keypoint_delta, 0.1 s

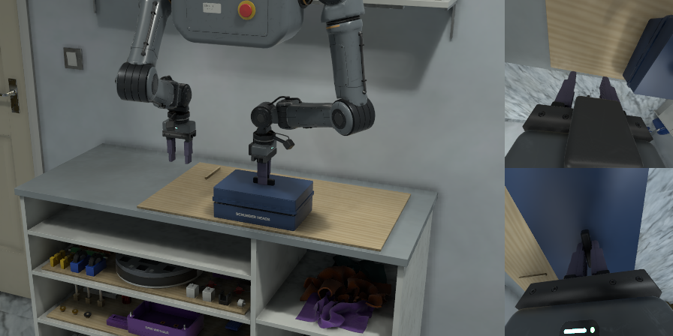R 41 804 2094, 0 100 0, -38 0 -93, 14. L -224 759 2162, 0 100 0, 93 0 -38, 47. Base. Camera 928, 0 34 94, 100 -1 0

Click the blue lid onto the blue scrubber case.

R499504499497500489507500514 L500500500
